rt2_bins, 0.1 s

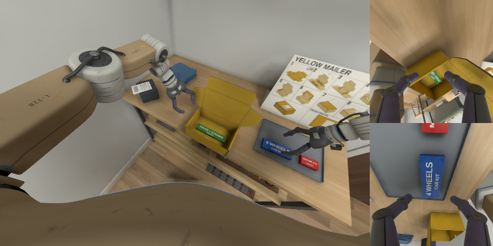R 347 -429 83, 15 34 -93, -91 41 0, 79, tips 0 -48 146, 0 48 147. L 493 23 119, -9 -49 -87, 58 -73 35, 53, tips 0 35 146, 0 -34 147. Base. Head 5 57. Camera 88 3 601, 53 5 -84, 8 -100 0

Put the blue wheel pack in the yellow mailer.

0 128 128 114 128 128 128 116 128 128 128 128 128 128 128 128 128 128 128 128 148 128 128 128 128 128 128 128 128 128 128 128
